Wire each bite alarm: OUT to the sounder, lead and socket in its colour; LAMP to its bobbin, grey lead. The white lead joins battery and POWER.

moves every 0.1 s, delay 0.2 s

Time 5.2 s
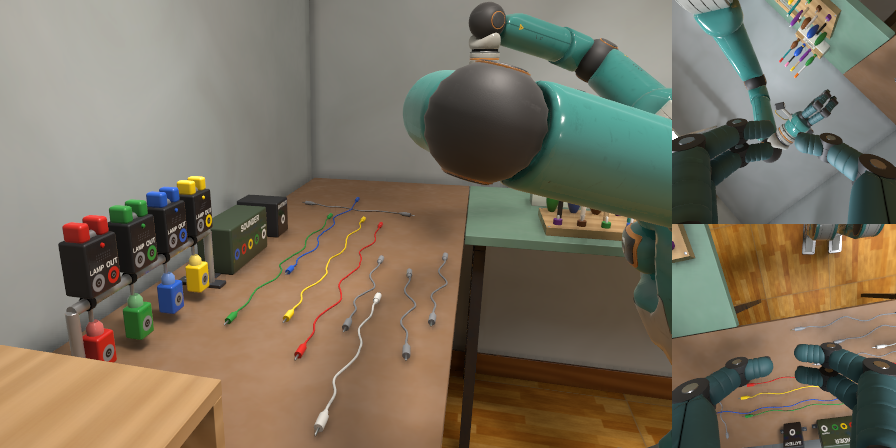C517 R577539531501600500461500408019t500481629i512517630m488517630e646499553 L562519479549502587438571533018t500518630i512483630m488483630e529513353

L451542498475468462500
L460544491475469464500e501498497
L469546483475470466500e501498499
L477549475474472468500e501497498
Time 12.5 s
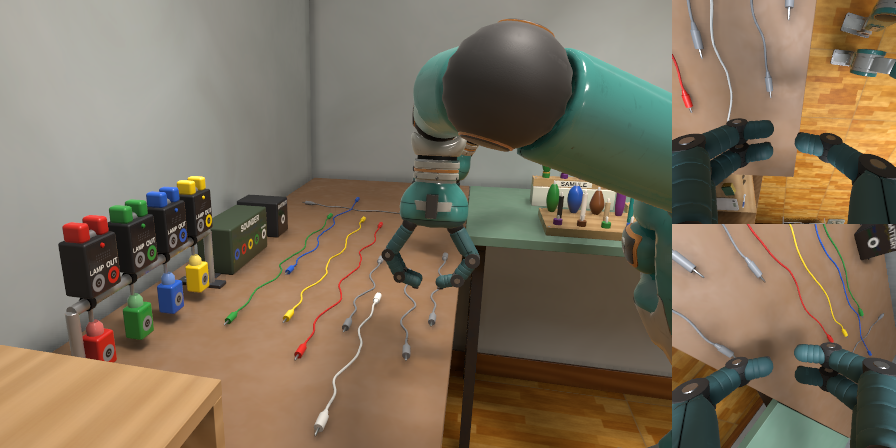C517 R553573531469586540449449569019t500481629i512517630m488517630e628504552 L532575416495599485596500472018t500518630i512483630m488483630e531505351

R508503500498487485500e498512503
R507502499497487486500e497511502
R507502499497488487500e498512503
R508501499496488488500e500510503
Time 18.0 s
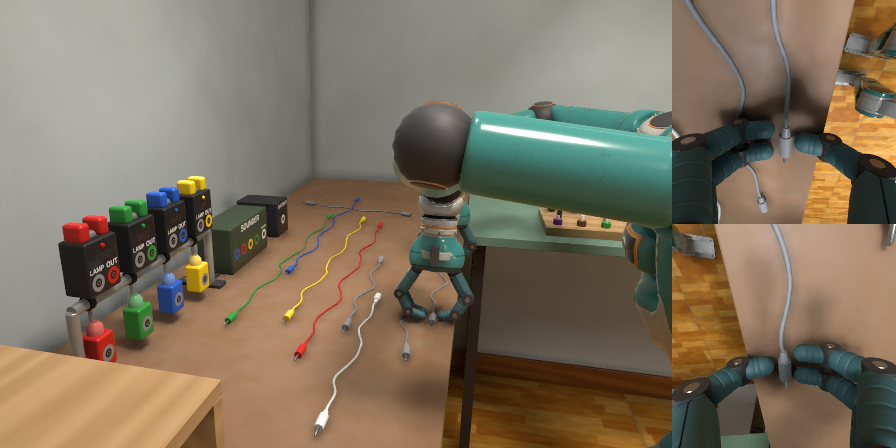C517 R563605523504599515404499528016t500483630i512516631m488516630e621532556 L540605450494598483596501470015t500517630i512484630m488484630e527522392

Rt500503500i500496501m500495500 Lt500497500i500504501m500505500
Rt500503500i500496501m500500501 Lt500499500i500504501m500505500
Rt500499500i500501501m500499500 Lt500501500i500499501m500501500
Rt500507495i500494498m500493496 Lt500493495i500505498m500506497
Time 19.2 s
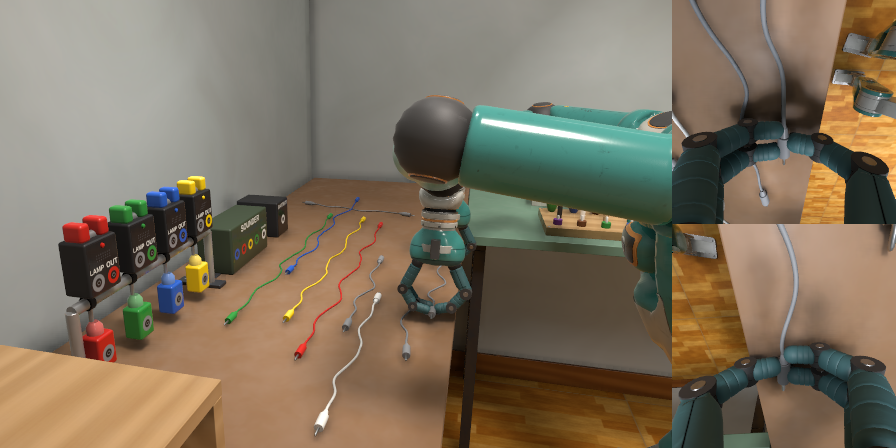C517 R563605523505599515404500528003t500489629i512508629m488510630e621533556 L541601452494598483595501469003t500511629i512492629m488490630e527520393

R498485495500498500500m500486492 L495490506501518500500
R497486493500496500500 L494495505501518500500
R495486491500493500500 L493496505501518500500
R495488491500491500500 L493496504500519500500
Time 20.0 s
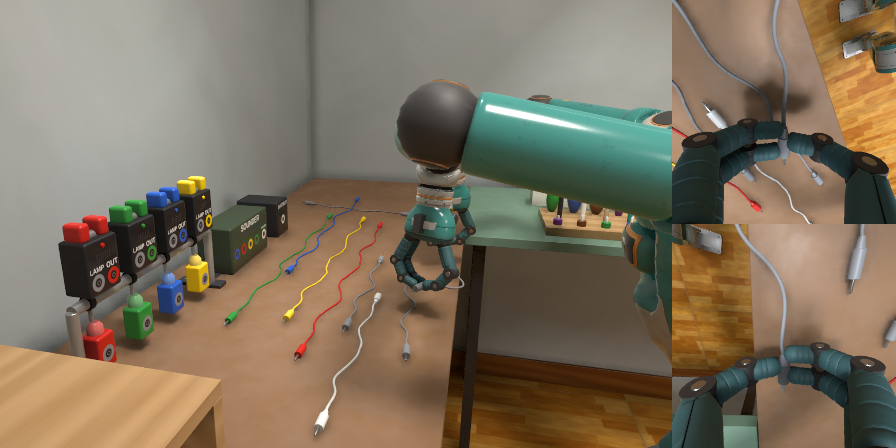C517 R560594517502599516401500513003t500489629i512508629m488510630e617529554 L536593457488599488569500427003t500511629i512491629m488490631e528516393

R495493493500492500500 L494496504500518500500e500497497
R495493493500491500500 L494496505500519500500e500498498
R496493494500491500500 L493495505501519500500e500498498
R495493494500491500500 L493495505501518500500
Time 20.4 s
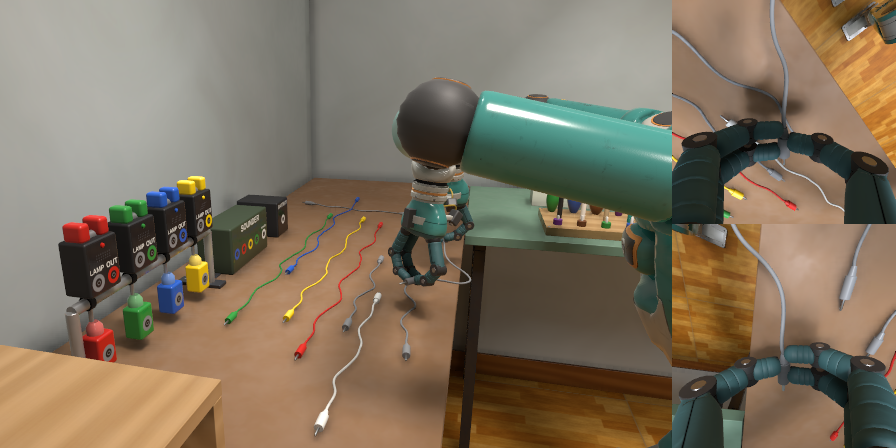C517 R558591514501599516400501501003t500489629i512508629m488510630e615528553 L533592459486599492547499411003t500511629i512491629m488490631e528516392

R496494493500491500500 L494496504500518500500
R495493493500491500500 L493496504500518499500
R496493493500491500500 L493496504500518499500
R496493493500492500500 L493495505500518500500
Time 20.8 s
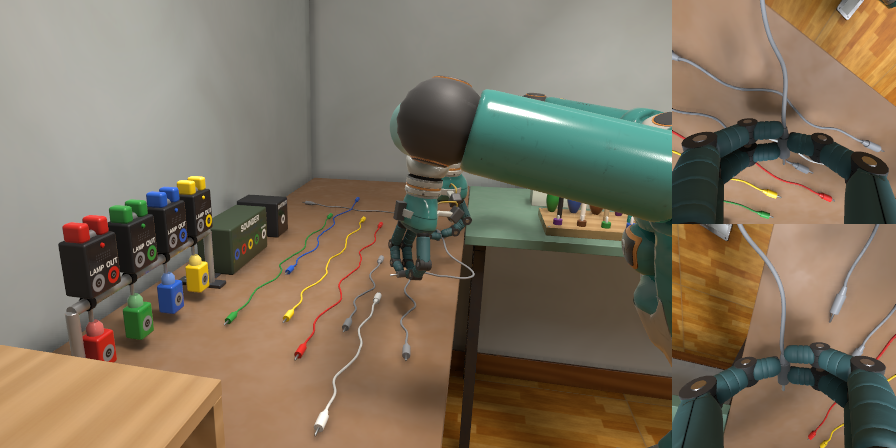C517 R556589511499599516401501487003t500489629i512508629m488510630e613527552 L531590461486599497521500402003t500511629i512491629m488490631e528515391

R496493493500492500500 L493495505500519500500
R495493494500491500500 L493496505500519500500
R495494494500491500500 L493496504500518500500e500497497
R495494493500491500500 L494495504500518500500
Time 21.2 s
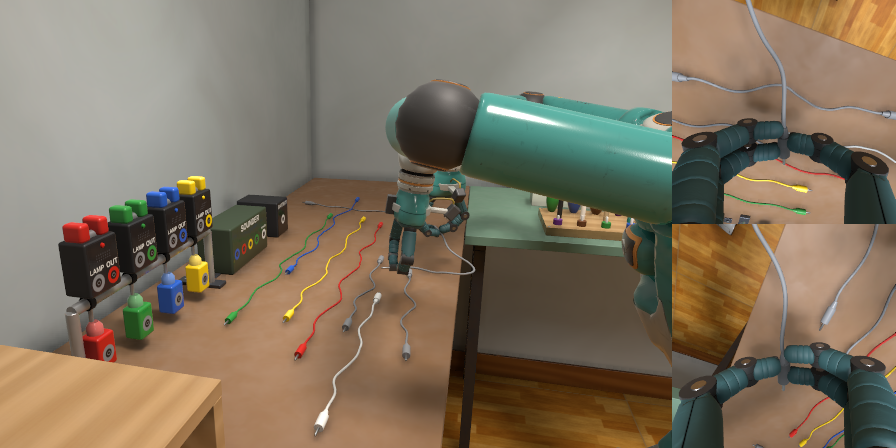C517 R554585509497599515403501475003t500489629i512508629m488510630e611526551 L528588463487599500493499400003t500511629i512491629m488490631e527516390

R495493493500491500500 L494495505500519499500
R496494493500491500500 L494497505500519499500
R496493494500492500500 L493496505500518500500
R496493494500492500500 L493495505500518500500
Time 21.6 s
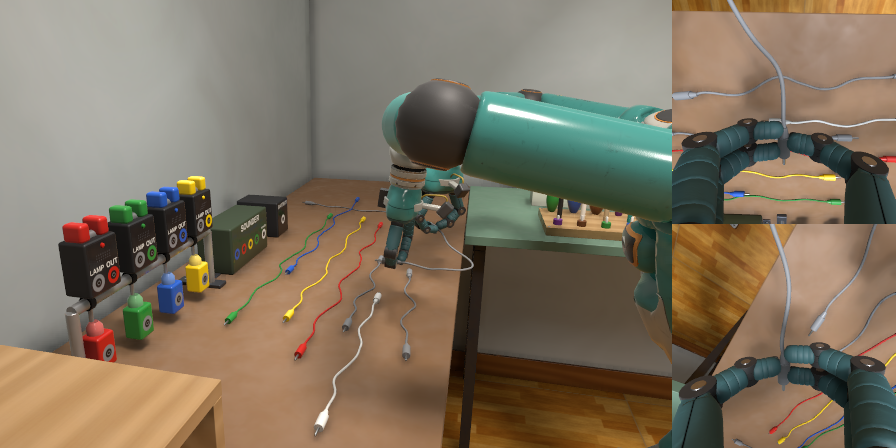C517 R552583506495599515408501462003t500489629i512508629m488510630e609525549 L525586465488599504466499406003t500511629i512491629m488490631e527516389

R495493494500491500500 L493495505500519500500
R495493493500491500500 L493495505500519500500
R496494493500492500500 L494496504500517500500
R497496496500495500500 L496497503500510500500
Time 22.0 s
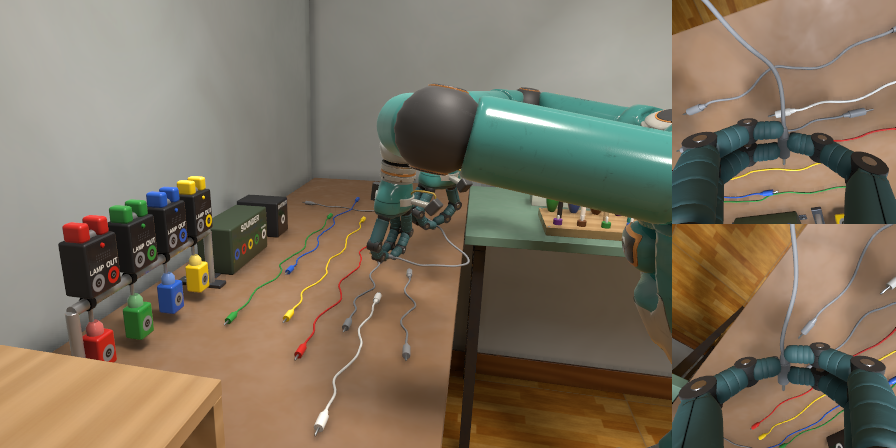C517 R550580503493599514413501450003t500489629i512508629m488510630e607524548 L522584468490599506442499419003t500511629i512491629m488490631e527517389

hold
L500500500500501500500
hold
hold
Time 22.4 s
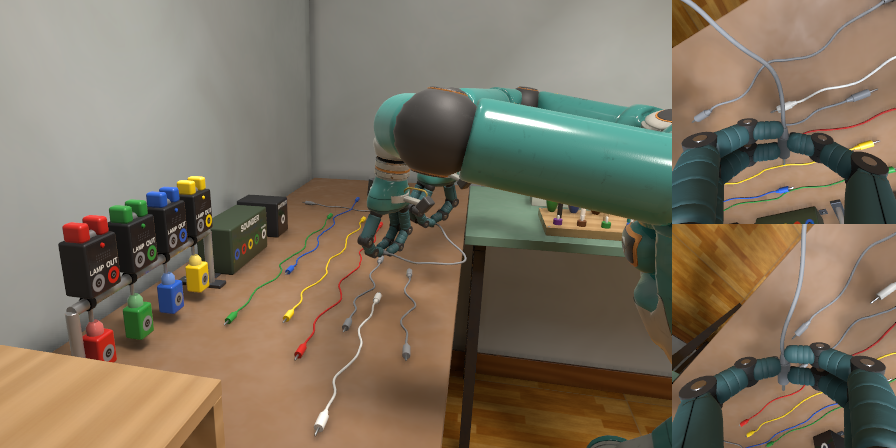C517 R549578502492599513416501445003t500489629i512508629m488510630e605524547 L521583469492599507432500427003t500511629i512491629m488490631e527518390

hold
B506502506
B517506517
B530512530
B541517541
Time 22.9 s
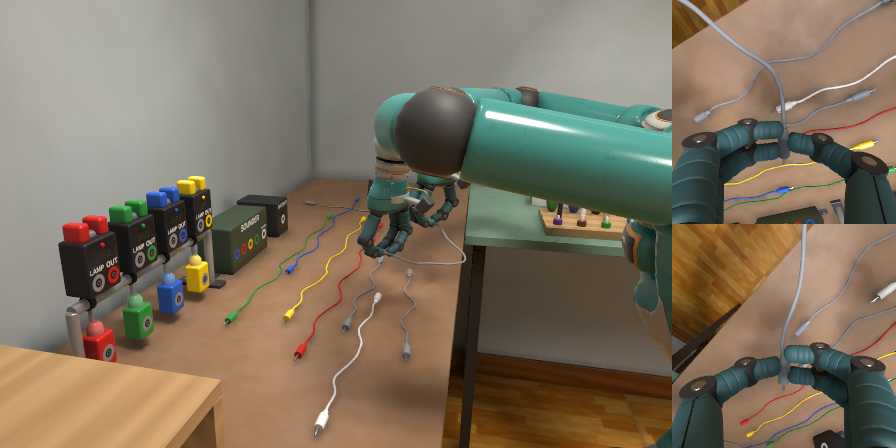C517 R548578501492599513417500445003t500489629i512508629m488510630e604524547 L520583468491599507432500427003t500511629i512491629m488490631e526518389

B550520550
B555522556
R500500500 B558524560
B558525560
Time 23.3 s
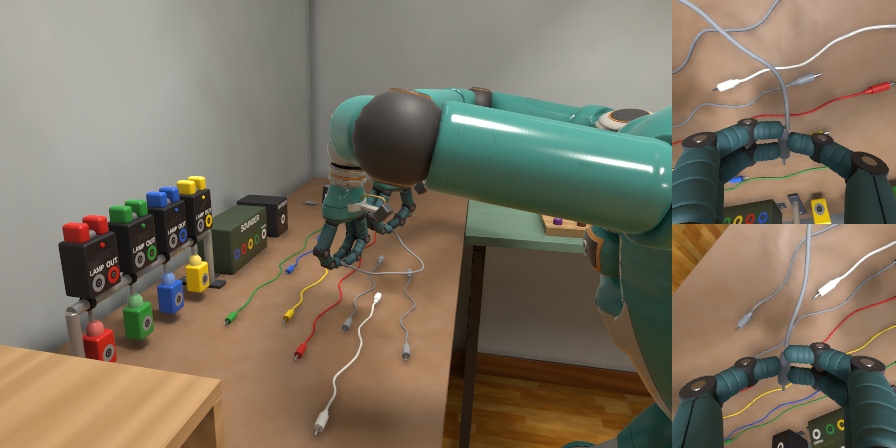C517 R521578489491599512423501436003t500489629i512508629m488510630e572524541 L497583453491599506441500419003t500511629i512491629m488490631e513518375

B557524558
B552522553
B544518545
B534514536
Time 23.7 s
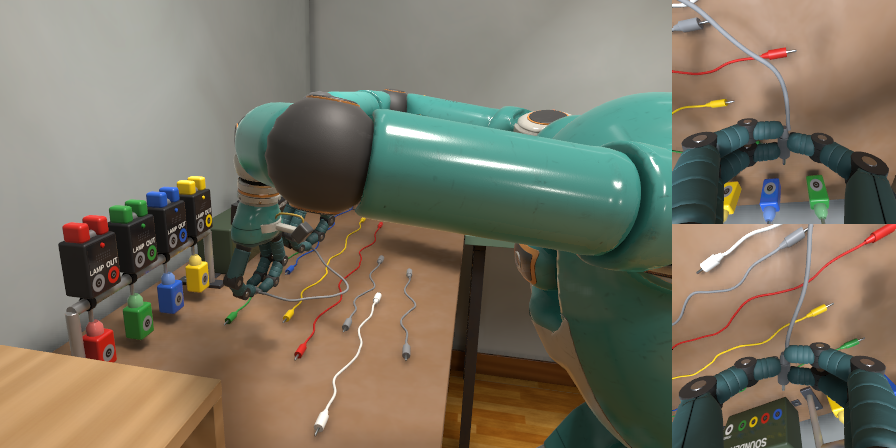C517 R483578464489599510436501423003t500489629i512508629m488510630e525524525 L466583425490599505456500410003t500511629i512491629m488490631e495518351

R502499501500500501500 B524509525
R502499501 B512504512
hold
hold
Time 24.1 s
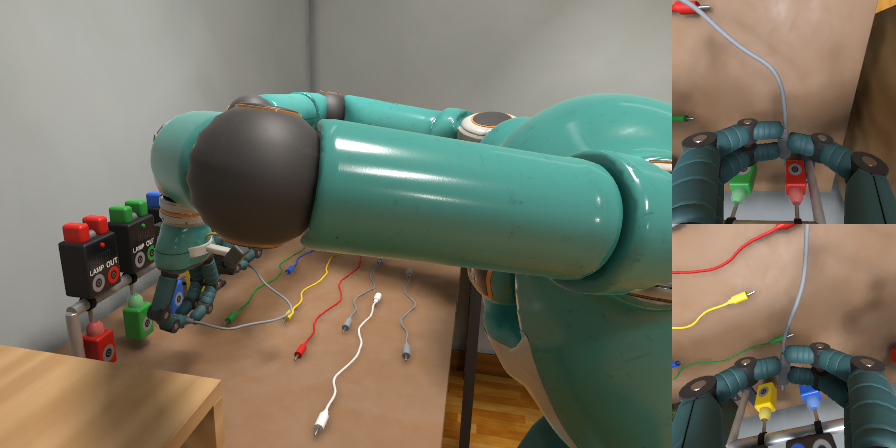C517 R462579445488599509445501416003t500489629i512508629m488510630e496524510 L449583404490599504466500406003t500511629i512491629m488490631e487518333

hold
hold
hold
hold
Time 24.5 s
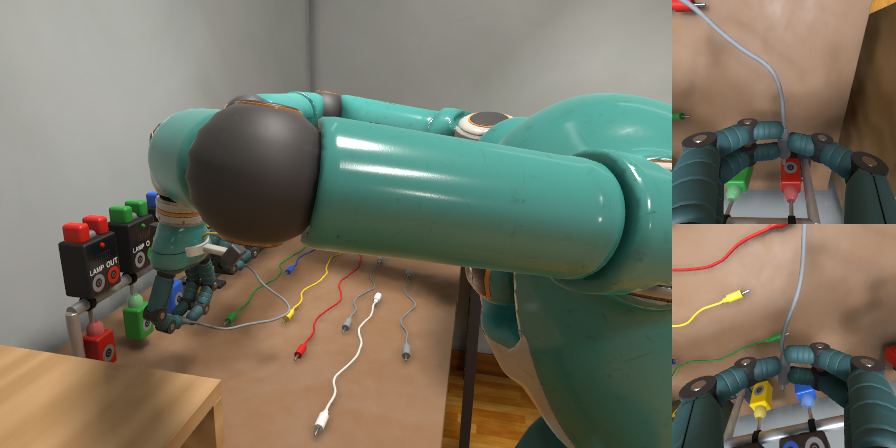C517 R462578445487599509445501416003t500489629i512508629m488510630e495524509 L449583403489599503467500406003t500511629i512491629m488490631e487518333

hold
R497499501 L488509502
R493498501 L477519504
R491498501 L475525505500499500500
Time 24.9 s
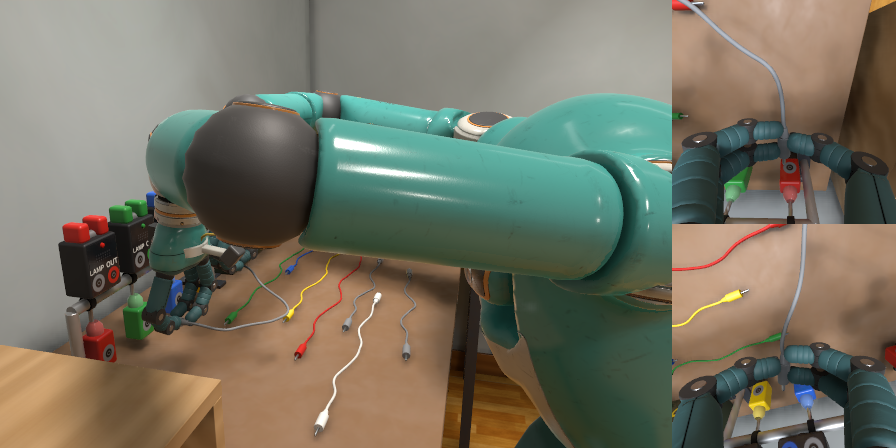C517 R461578445487599509445501416003t500489629i512508629m488510630e495524509 L449583403489599503467500406003t500511629i512491629m488490631e487518333

R493498501 L479525505
R494498501500500501500 L485521503t500484489i500512493m500515492
R495498501 L490516503500500501500t500485490i500512494m500514492
R497499500 L494509502
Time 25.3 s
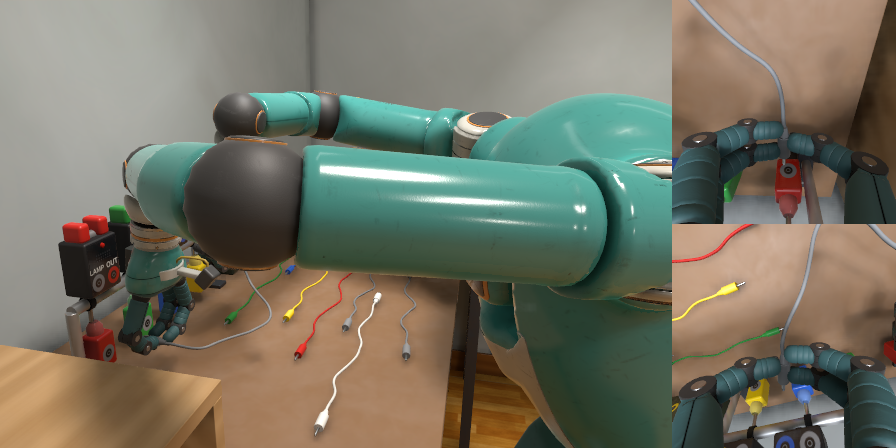C517 R458578445487599509445501416003t500489629i512508629m488510630e495524509 L440592405490599503468500405003t500511629i512491629m488490631e485525339

hold
hold
R500500500
hold
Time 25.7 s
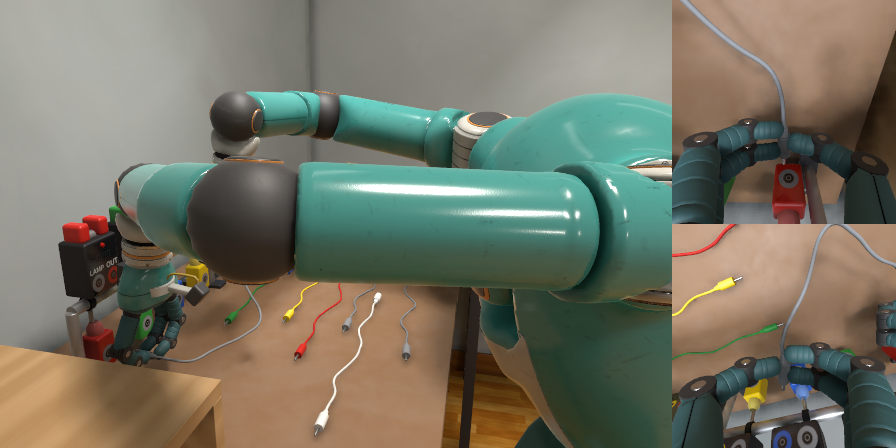C517 R457577445486599509445500416003t500489629i512508629m488510630e495524509 L437597406489599503467499405003t500511629i512492630m488490631e484528342

L498499500
L496499500
L495499500
L495500500500500499500
L495500500
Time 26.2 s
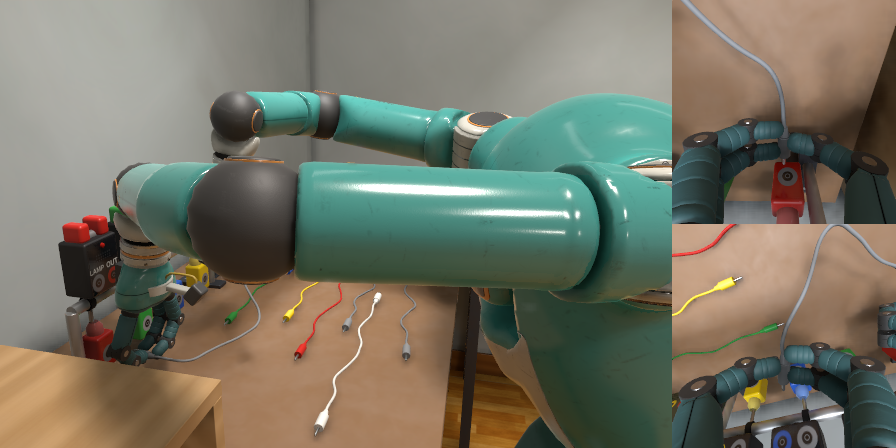C517 R457577445486599509445500416003t500489629i512508629m488510630e495524509 L436596406489599503468499405003t500511629i512492630m488490631e484528342

L496500500
L495499500499500500500
L495499500
L495500501
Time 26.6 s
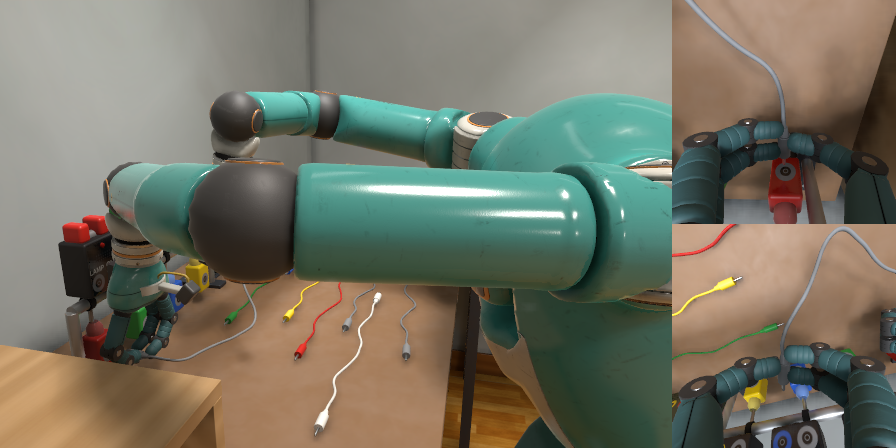C517 R457577445486599509445500416003t500489629i512508629m488510630e495524509 L434596406490599503468500405003t500511629i512492630m488490631e484528344

L496501501
L495502501
L495501501
L494500502
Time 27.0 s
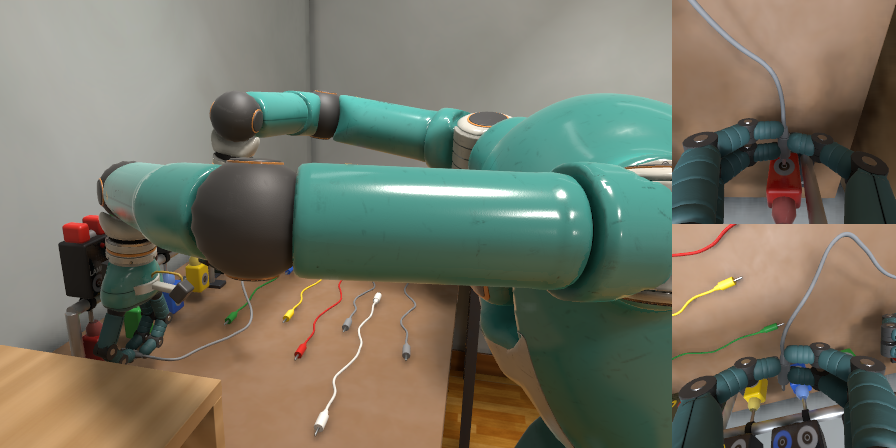C517 R457577445486599509445500416003t500489629i512508629m488510630e495524509 L432596406490599502468499405003t500511629i512492630m488490631e484529346

L494499502
L494499502t500483488i500513492m500515491
L494499501t500481486i500514491m500517489
L492499501t500480484i500516490m500518488
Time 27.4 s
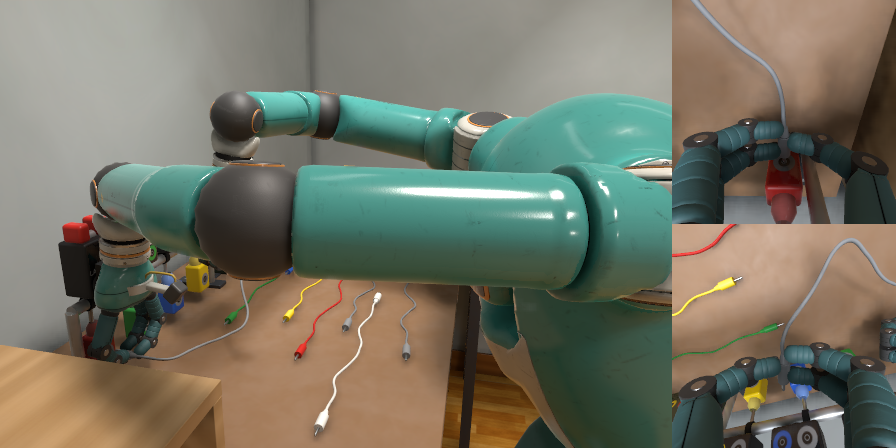C517 R457577445486599509445500416003t500489629i512508629m488510630e495524509 L430597407490600502468499405003t500511629i512492630m488490631e484530348

L492499502t500479483i500517489m500519487
L492498502
L490498502
L490498502
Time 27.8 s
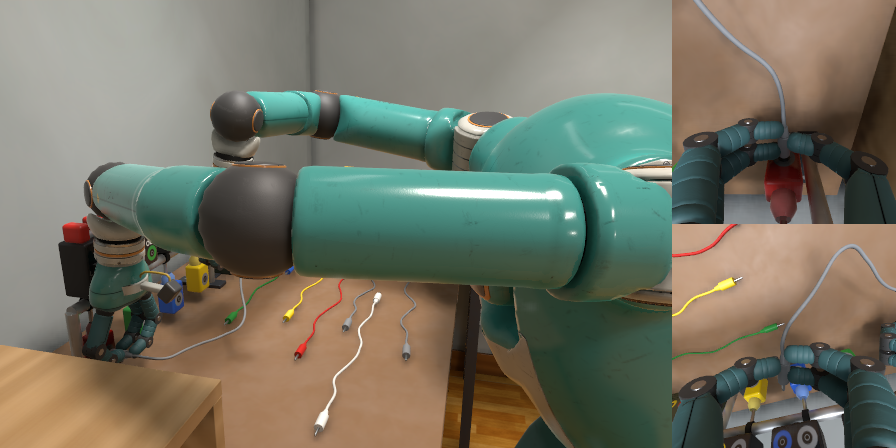C517 R457577445486599509445500416003t500489629i512508629m488510630e495524508 L428597407491600502468499405003t500511629i512492630m488490631e484530351

L491498502
hold
hold
hold
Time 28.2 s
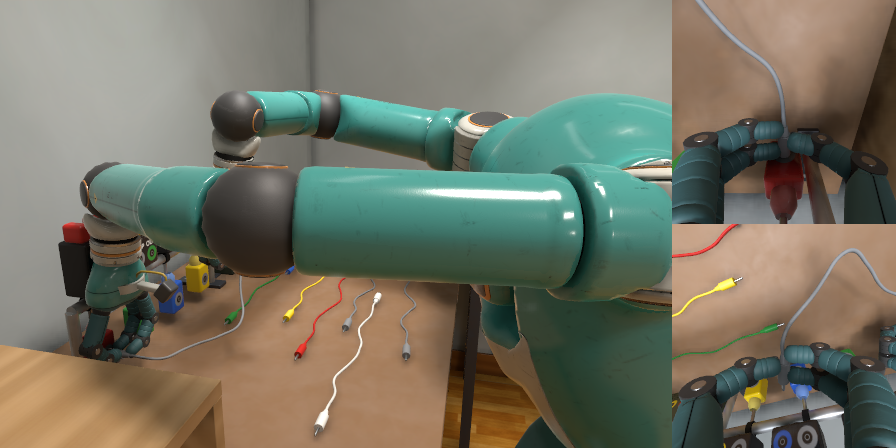C517 R457577445486599509445500416003t500489629i512508629m488510630e495524508 L427597407491600502468499405003t500511630i512492630m488490631e484531352

L496499500500500500500t500480484i500515490m500518488
L500499499t500488491i500508495m500510493e500495498
Lt500501498i500497499m500499498
Lt500507500i500491501m500493500
Lt500508501i500490501m500492500
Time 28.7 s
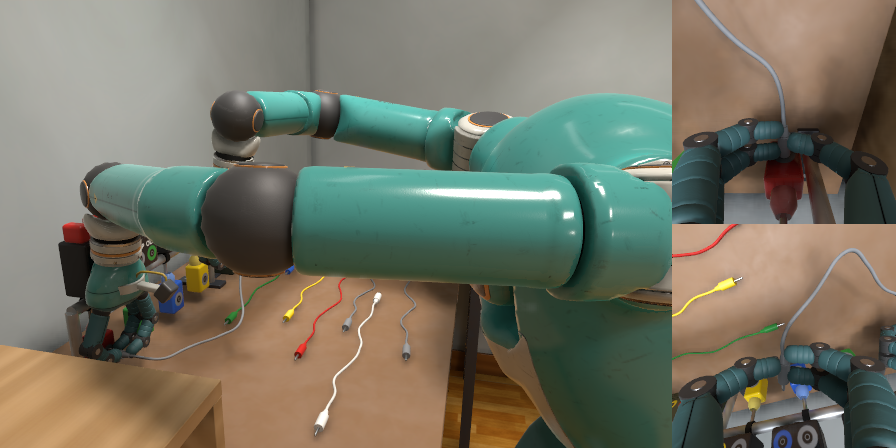C517 R457577445486599509445500416003t500489629i512508629m488510630e495523509 L427597407491600502467499405003t500511630i512492630m488490631e484530352

L501498500t500508501i500491501m500492500
L506489498t500503500i500497500m500497500
L510478494500498500500
L514472486500493500500t500499500i500501500
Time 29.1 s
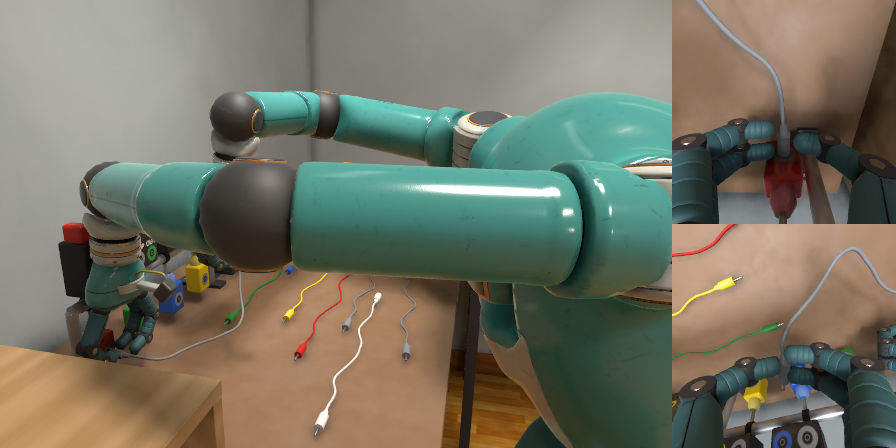C517 R457577446486599509445500416003t500489629i512508629m488510630e495523509 L427596407491600502467499405018t500518630i512483631m488483631e484530352

L517472477500487500500
L517476472500483501500
R499499498 L515480471501481501500e507481466
R497496489499497500500 L514483471501481500500
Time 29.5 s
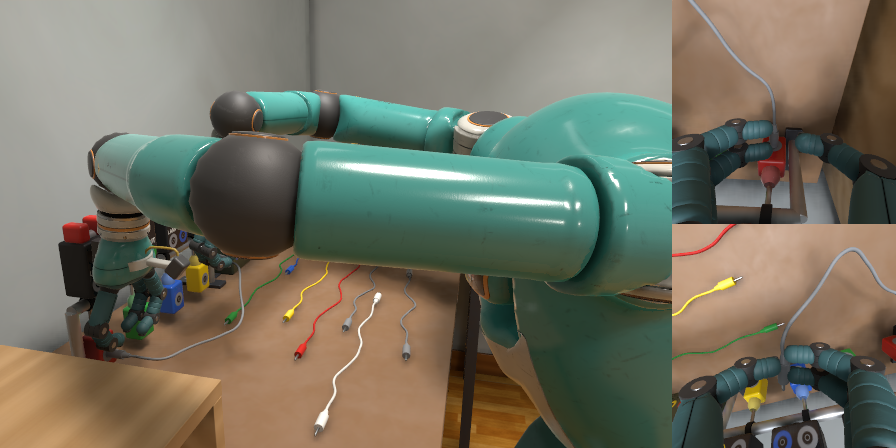C517 R457577445486599509445500416003t500489629i512508629m488510630e495523509 L433586401490599501477499403019t500519629i512482630m488482630e485523342

R493492478499494499500 L513482471500481500500
R489488466500492499500 L513482471500482500500
R487485457500490498500 L513483471500482501500
R486484453499489498500 L513483471500481501500
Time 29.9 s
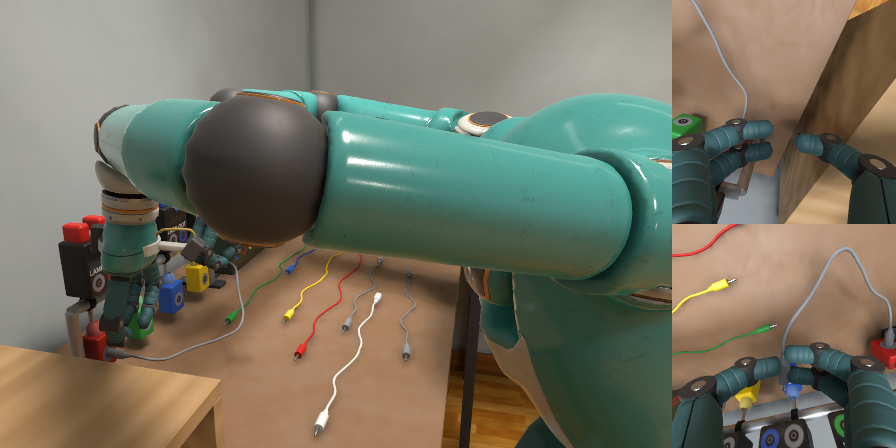C517 R455575441487599508449500414003t500489629i512508629m488510630e493523505 L439578389488599499505499400019t500519630i512482630m488482630e488516328

R485484453499489499500e486491455 L513483471500481500500e514485477
R485483453499489499500 L513483472500482500500
R484485454499489499500 L513482472499482500500
R482495460499490499500 L513483471499481501500
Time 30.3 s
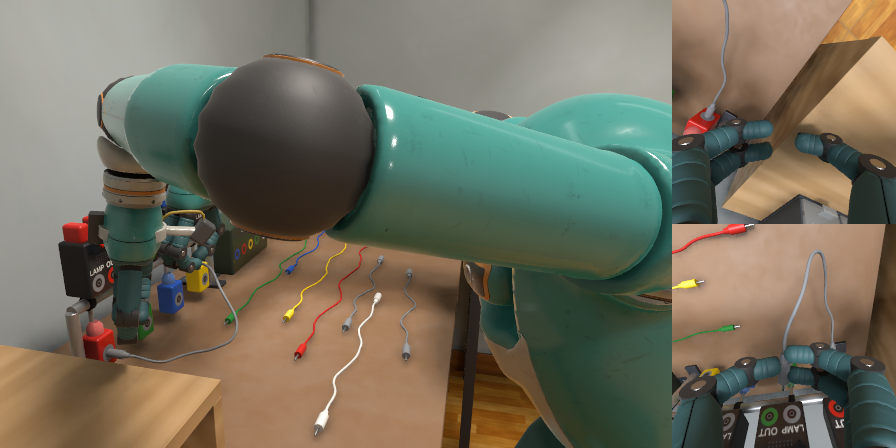C517 R449569422489599505463500407003t500489629i512508629m488510630e485521487 L444570376487599495532500405019t500519630i512482630m488482630e494510317

R480505470500492499500t500516489i500488493m500485492 L513483472500482501500
R482513485500495500500t500518488i500486492m500484491 L511485476500484500500
R486516497 L509488481499487500500
R492512502t500516489i500488493m500485491 L505494490499493500500
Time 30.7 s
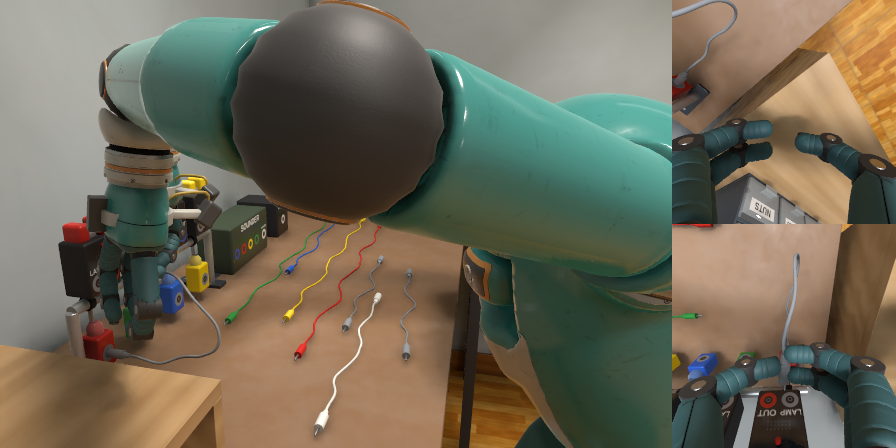C517 R441567405491600503476501403003t500489629i512508629m488510630e482520468 L450563364487599491557500418019t500519630i512482630m488482630e500506307

Rt500515490m500485492
R500500500i500488493
hold
L500500500
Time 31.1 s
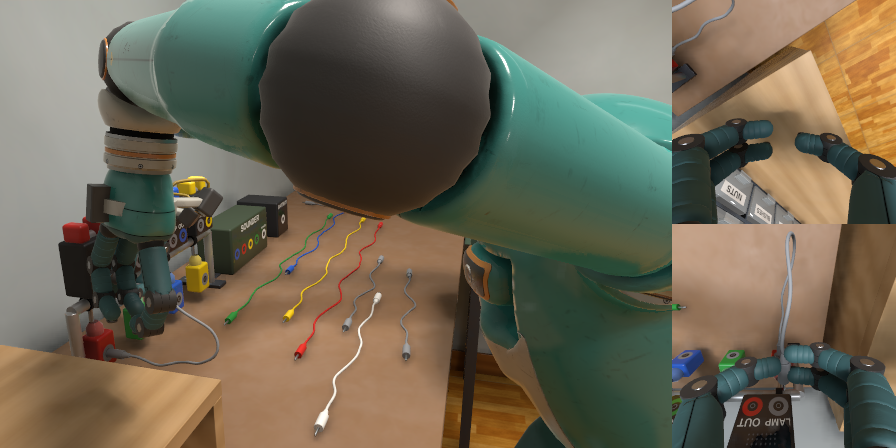C517 R438571404490599502478500402003t500489629i512508630m488510631e482523466 L452560359488599489566500425019t500519630i512482630m488482630e503505304

R498500502
R496500503
R495499503
R495499503
R495499503
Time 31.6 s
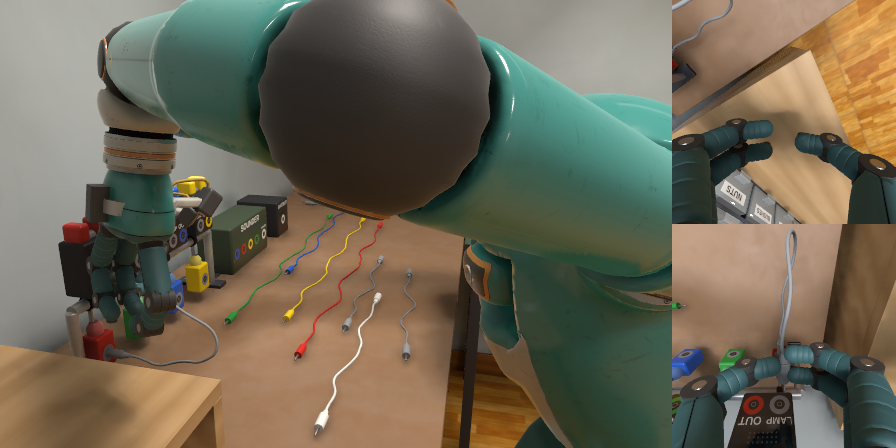C517 R437571405490599502478500402003t500489629i512508630m488510631e482523466 L452560359488599489566500425019t500519630i512482630m488482630e503505304

R495500503
R495500503
R495500503
R495500502
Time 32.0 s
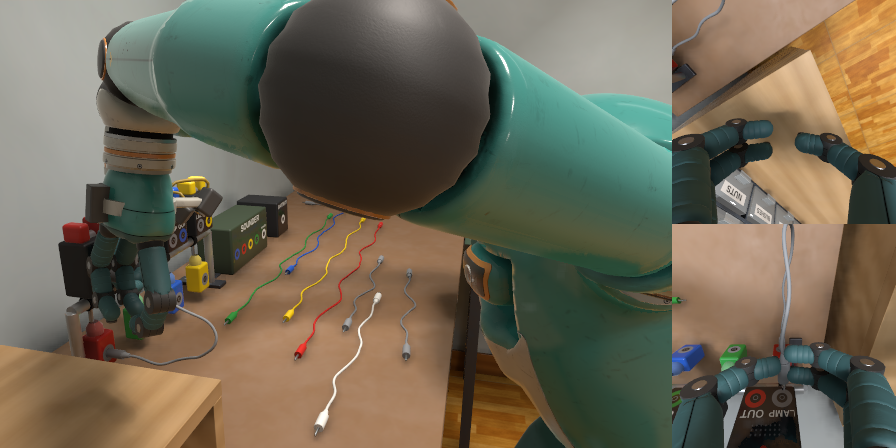C517 R435571406490599502478500402003t500489629i512508630m488510631e482523466 L452560359488599489566500425019t500519630i512482630m488482630e503505304

R495501502
R494501502
R494501501
R495500501
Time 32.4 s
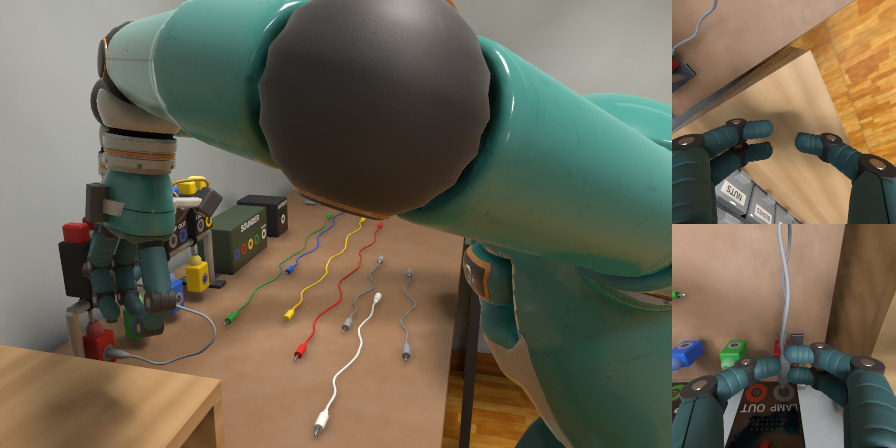C517 R433571407490599502478500402003t500489629i512508630m488510631e482523466 L452560359488599489566500425019t500519630i512482630m488482630e503505304

R495499501
R494499502
R493499503t500517488i500487493m500484491
R493499503t500519486i500486491m500483489
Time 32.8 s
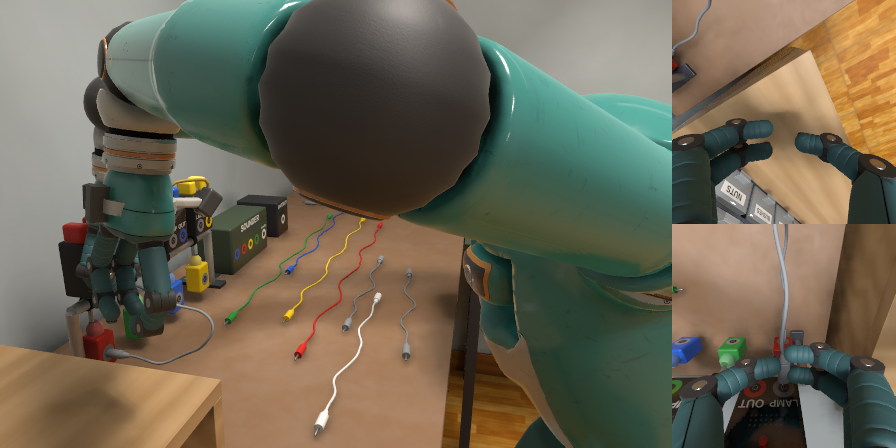C517 R431571408490600502478500402003t500489630i512508630m488510631e482523465 L452560359488599489566500425019t500519630i512482630m488482630e503505304

R493499502t500520484i500484490m500481487
R491499503t500521483i500483489
R490499503m500480487
R490499504
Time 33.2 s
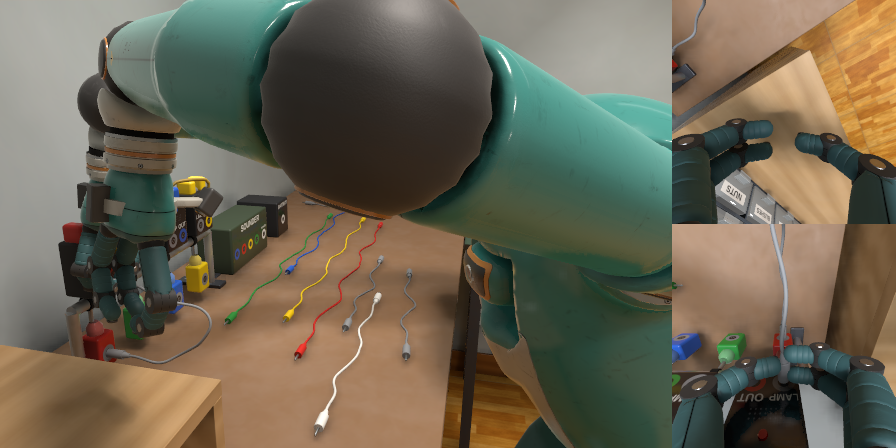C517 R429571408491600502478500402003t500489630i512508630m488510632e482523463 L452559359488599489566500425019t500519630i512482630m488482630e503505304

R491499503
hold
hold
R496499502500500500500t500522483 L500502504500498500500
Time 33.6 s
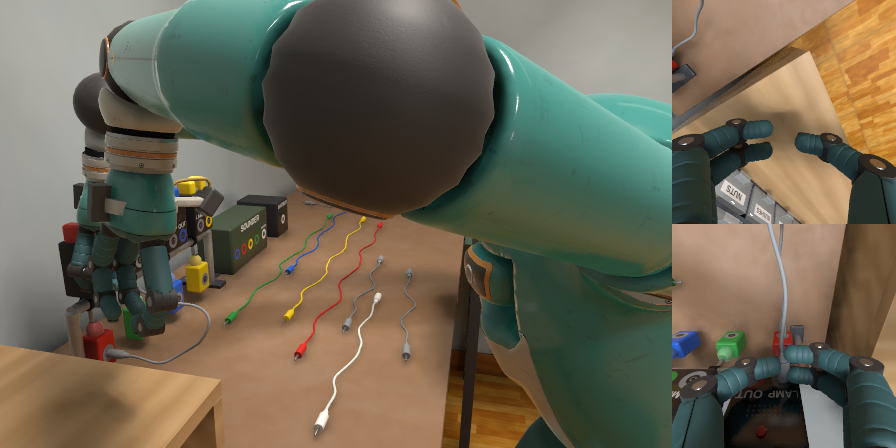C517 R428571408491600502479500402002t500489630i512508630m488509631e482523462 L452559359488599489566500425019t500519630i512482630m488482630e503505304

R499500501t500517487i500487492m500485490 L502503507500497500500
R500500501t500506494i500498497m500496495 L504504510500496500500
Rt500495499i500508500m500506498 L506504512500495500500
Rt500492500i500510501m500508499 L507505514500494500500
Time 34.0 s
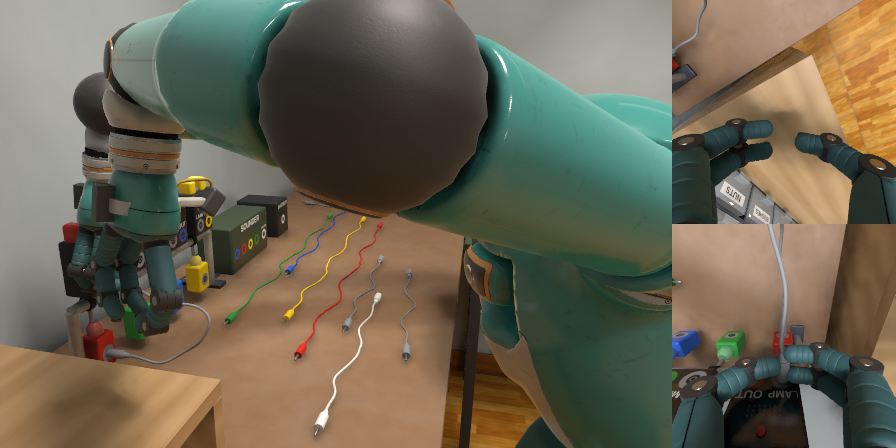C517 R428571408491600502479500402002t500489630i512508630m488509632e482523463 L453560360488599489568500426019t500519630i512482630m488482630e502505305

R500498500t500492501i500510501m500508500 L508506516500493500500
R505489499t500495501i500505501e501490502 L509506517500493500500e495495511
R512479502500501500500m500502500 L510506518500492499500e495496511
R521480517500506500500 L510506518500492500500
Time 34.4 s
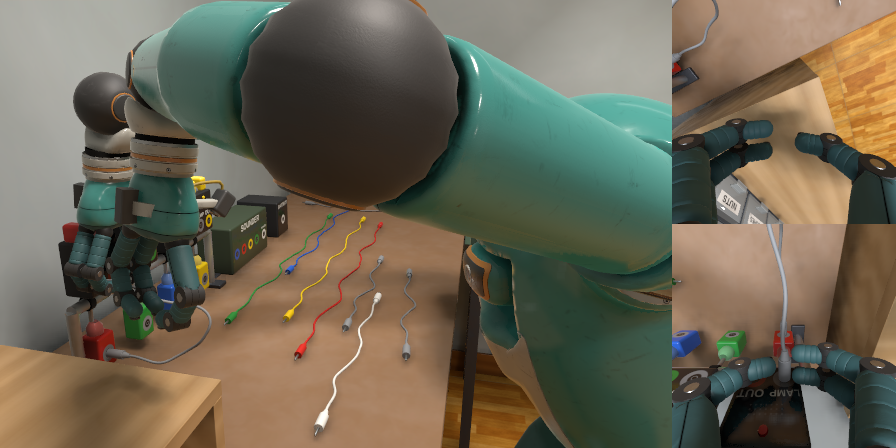C517 R428571409491600502478500402016t500483629i512516630m488516630e482523463 L456562366489599487574500433019t500519630i512482630m488482630e500505308

R528488533500511500500t500501500i500499500m500499500 L510507518500492500500
R529496543500514500500t500501500 L510506519500492500500
R529500547500515500500 L510506519500492499500
R529503547500515500500e514501552 L510506518500492500500
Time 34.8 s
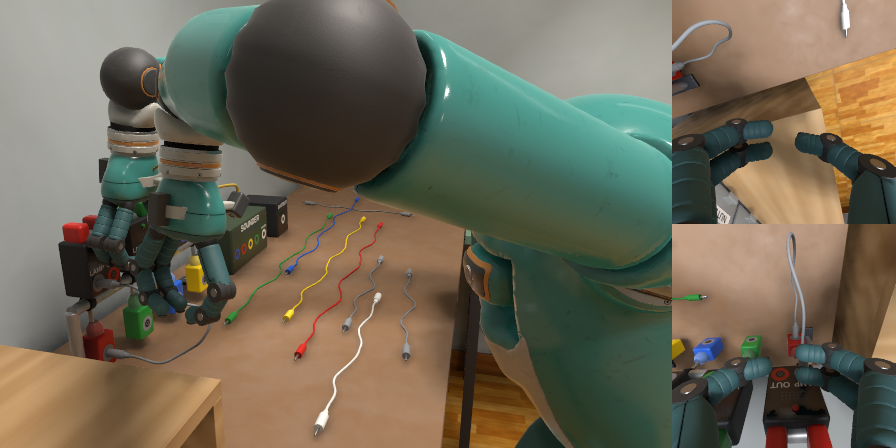C517 R436564415490599503471500404020t500481630i512518631m488518630e483519474 L460565373490599486581500442019t500519630i512482630m488482630e497504313

R528504547500515499500e518498550 L509506518500492500500
R528503547500515499500 L510506518500493500500
R528503547500515500500 L510506519500492499500
R528503547501515500500 L510507519500492499500
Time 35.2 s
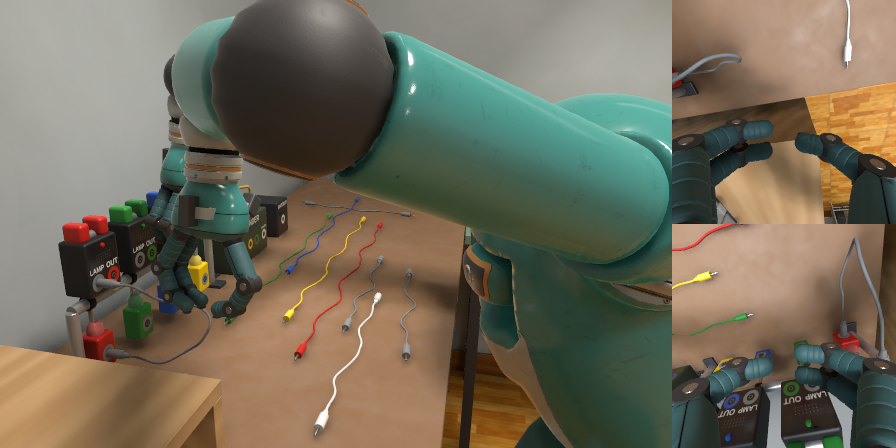C517 R448564435490599505450500413019t500482630i512517630m488517630e489519497 L464567381492598485588500452019t500519630i512482630m488482630e495503320

R528504547501515499500 L509506518500492500500
R528503546500515499500 L509506518500492500500
R528503547500515500500 L510506518500492500500
R528503547501515500500 L510506518500492500500
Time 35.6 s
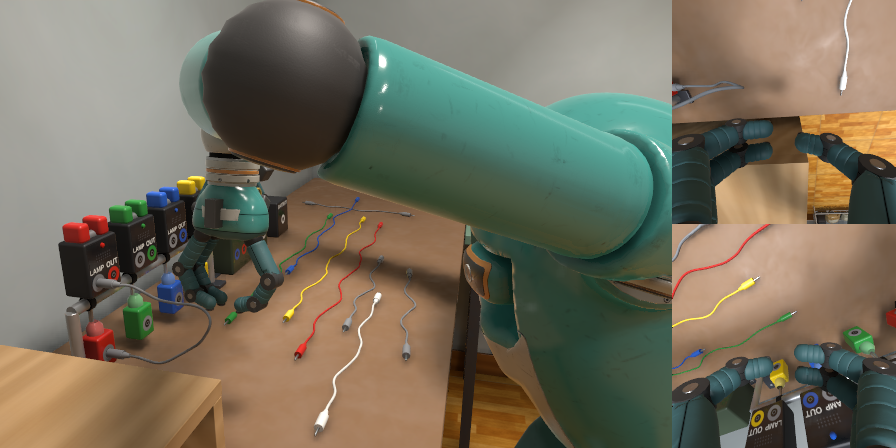C517 R461566455491599508432500426018t500482630i512517630m488517630e501519516 L469570389494598484593500462019t500519630i512482630m488482630e492504327

R528503547501515500500 L510506518500492500500e497498518
R527503547501515500500e548490529 L509506518500492500500
R528503547501515500500 L510506518500493500500
R528502546501514500500 L510506519500493500500
